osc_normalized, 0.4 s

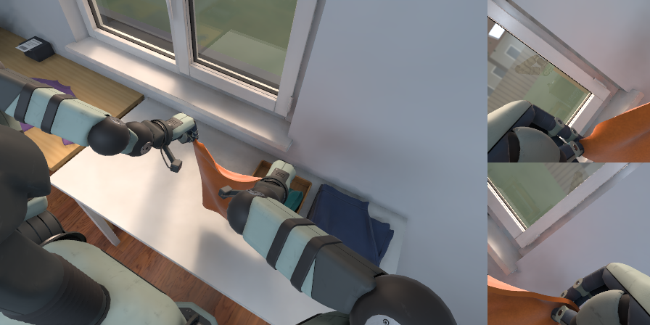R 469 -127 459, 34 0 -94, 94 5 34, 0, tips 15 39 102, 18 45 105, 7 44 104, -11 40 102. L 467 127 460, 34 1 -94, -94 5 -34, 0, tips 15 -42 102, 19 -50 107, 4 -32 99, -10 -39 102. Base. Camera 88 -207 1028, 55 25 -80, 50 -87 7

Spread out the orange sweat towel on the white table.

[-0.003, -0.021, -0.001, 0.004, -0.001, 0.000, 1.00, 0.000, 0.000, 0.000, 0.000, 0.000, 0.000, 0.000, 0.000, 0.000, 0.000, 0.000, 0.000, -0.002, -0.023, 0.003, 0.005, 0.000, 0.000, 1.00, 0.000, 0.000, 0.000, 0.000, 0.000, 0.000, 0.000, 0.000, 0.000, 0.000, 0.000, 0.000, 0.019, 0.154, 0.000]
